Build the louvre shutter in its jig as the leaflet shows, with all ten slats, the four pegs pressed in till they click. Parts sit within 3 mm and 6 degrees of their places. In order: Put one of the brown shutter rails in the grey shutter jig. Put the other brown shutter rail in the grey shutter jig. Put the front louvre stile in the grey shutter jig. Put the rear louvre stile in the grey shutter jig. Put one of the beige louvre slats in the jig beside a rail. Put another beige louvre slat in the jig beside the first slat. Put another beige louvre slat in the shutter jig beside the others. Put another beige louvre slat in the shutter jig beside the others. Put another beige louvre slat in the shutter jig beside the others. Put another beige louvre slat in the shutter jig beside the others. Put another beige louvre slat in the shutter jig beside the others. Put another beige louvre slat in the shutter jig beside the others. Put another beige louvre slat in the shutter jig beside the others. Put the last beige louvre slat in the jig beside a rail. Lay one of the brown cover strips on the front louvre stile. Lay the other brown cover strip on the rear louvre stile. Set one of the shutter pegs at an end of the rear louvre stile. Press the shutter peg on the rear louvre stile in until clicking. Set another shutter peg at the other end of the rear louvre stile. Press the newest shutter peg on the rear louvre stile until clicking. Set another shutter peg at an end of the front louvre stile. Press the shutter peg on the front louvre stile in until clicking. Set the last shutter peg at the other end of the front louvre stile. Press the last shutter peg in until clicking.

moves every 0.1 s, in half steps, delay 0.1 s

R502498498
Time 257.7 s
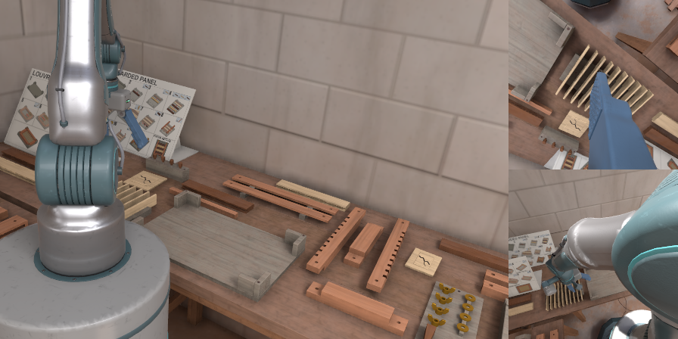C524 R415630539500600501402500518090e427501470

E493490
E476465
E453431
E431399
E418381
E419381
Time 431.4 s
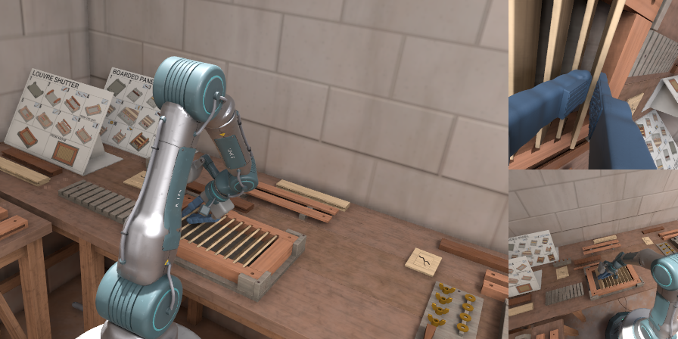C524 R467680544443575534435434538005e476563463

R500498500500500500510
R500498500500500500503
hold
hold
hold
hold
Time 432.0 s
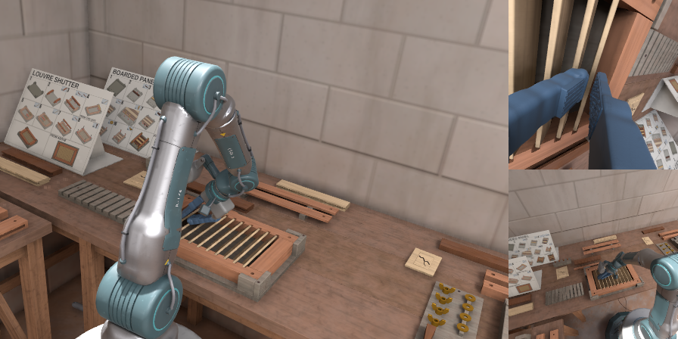C524 R468680544443575534435434538008e476563463

hold
R501500497493500488500
R502500496487500478500
R501500495484500472500
R501500495483500471500
R504500495483500471500
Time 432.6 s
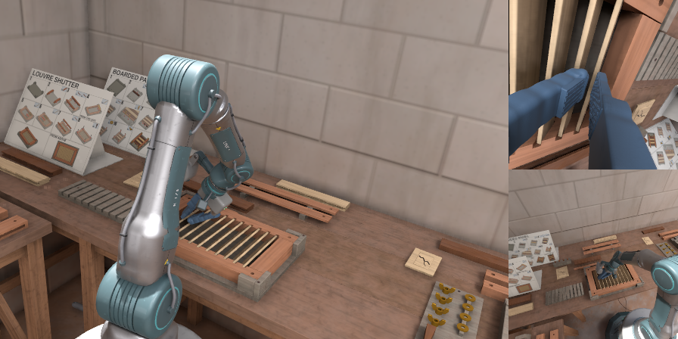C524 R468680543455585527426448543008e471562460

R504498495484500472500
R504500495484500472500
R504500495485500474500
R501502497490500483500
R497502499
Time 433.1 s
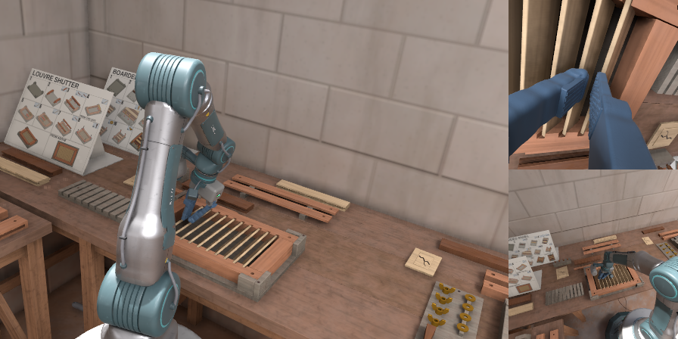C524 R469681543477596514417473549008e467562460

R497502499
hold
hold
hold
R497500499
R496502500
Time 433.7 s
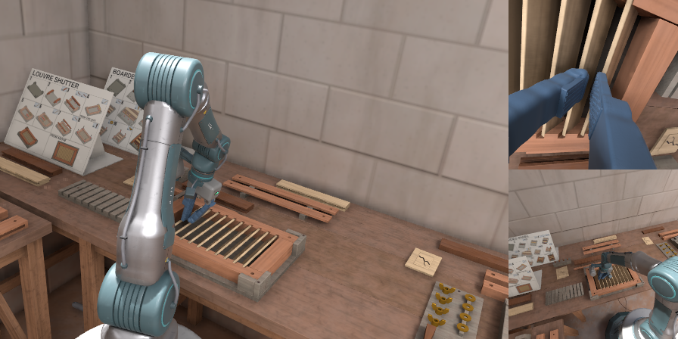C524 R469681543478597513417474549008e467562461

R494502501
hold
hold
hold
R504472495
R509444495500502500536
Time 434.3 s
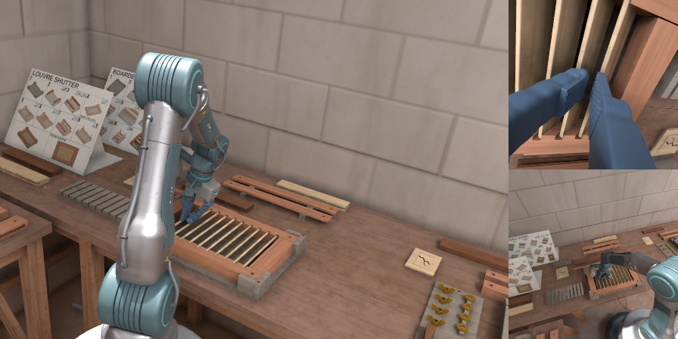C524 R468682543478597513417474549008e467562460

R518428503499508498500
R528434516496516498500
R542458530494526499500
R553482539494534499500
R556498545493538498500
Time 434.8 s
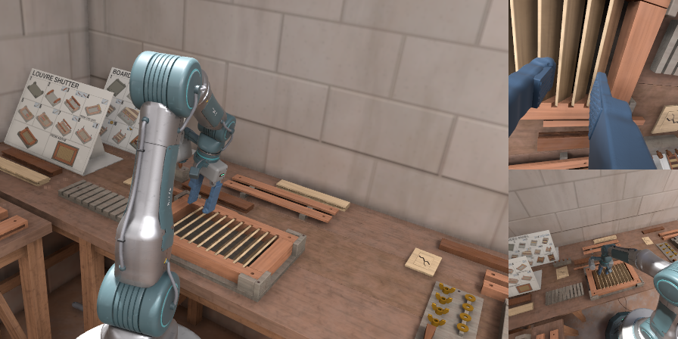C524 R475667548481597514424476561044e468561459

R557500546493538498500
R558498544494538497500
R558498543496538496500
R556498545495540496500
R557498545494540498500
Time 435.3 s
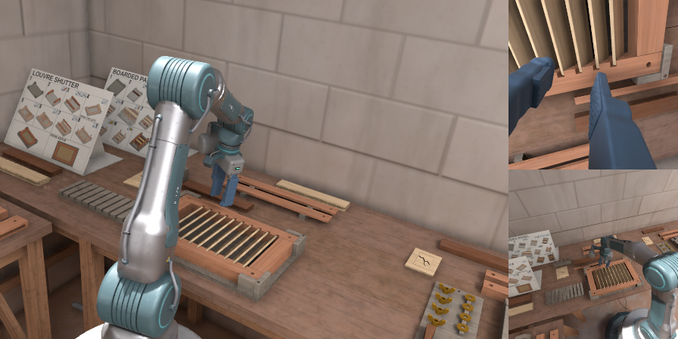C524 R490668560487598513449482584044e474566470

R557496546495538497500
R557496544495538497500
R556498545495538496500
R557498545495538496500
R558498544495538497500
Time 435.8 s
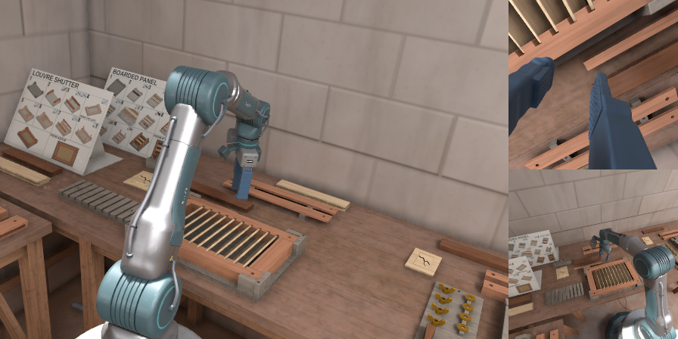C524 R505667572493599511482488598044e480573483

R558498544494538497500
R554498545494538497500
R555498545494538496500
R554498543494538496500
R556498543494538497500
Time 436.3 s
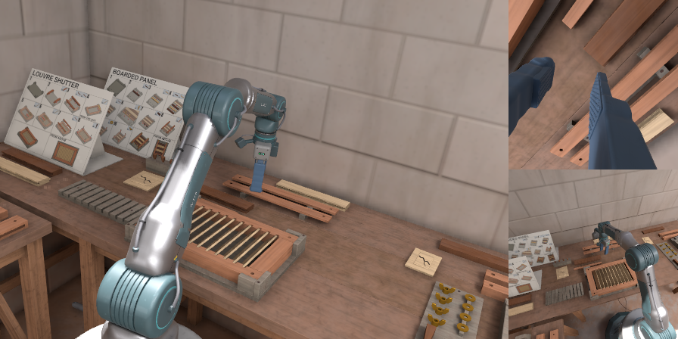C524 R519667583497600506513494599044e486583493

R556498544495538497500
R554504545495538497500
R549526544495532498500
R542550543497526497500
R527558531499514498500
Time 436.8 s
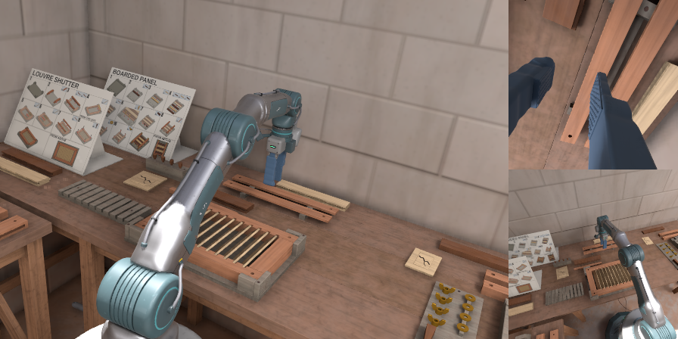C524 R534671597500600500546500589044e497608511

R512548518
R501524506502500499500
hold
hold
hold
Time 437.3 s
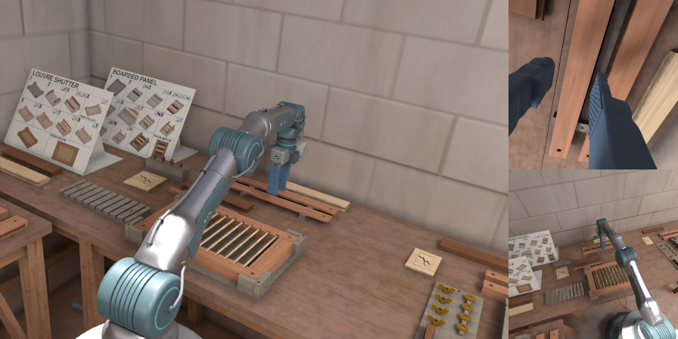C524 R537679601500600500550500586044e499613514

R499498498
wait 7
R496496498
hold
hold
hold
R496520498
R495540499
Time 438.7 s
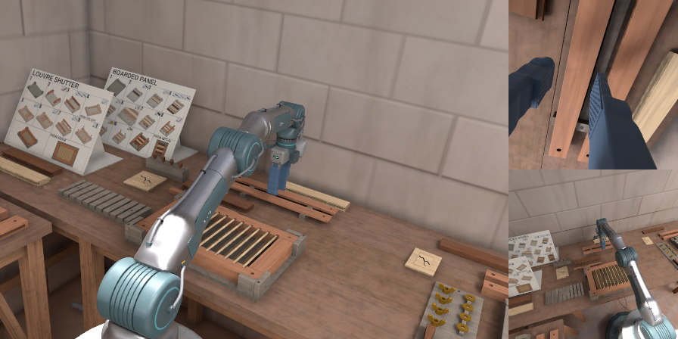C524 R537679601500600501550499587044e498613514

R495544499
R496532498
R497520495
R497514495
hold
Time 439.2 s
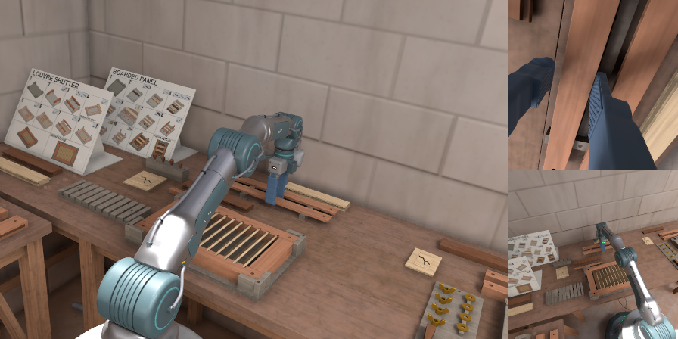C524 R537689601500600500550500587044e498614514

R496500498
hold
R496496498500500500480
hold
hold
hold
